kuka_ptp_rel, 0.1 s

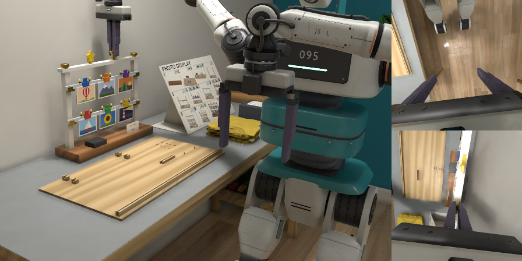R joints 43 134 -67 59 -57 94 -66, 22 -756 338, 1 -1 -100, -1 -100 1, 8. L joints 103 11 -86 85 103 -97 76, 440 -3 262, 0 0 -100, 0 100 0, 128. Torso joints 342. Base. Camera 1223 326 574, -81 -49 -31, -52 85 3

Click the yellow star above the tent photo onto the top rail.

R: PTP_REL {A1 -0.42, A2 0.25, A3 0.58, A4 -0.26, A5 0.15, A6 0.50, A7 -0.08}
R: GRIP(0.1)
L: PTP_REL {A1 -0.02, A2 0.19, A3 0.03, A4 0.17, A5 0.01, A6 0.03, A7 -0.02}
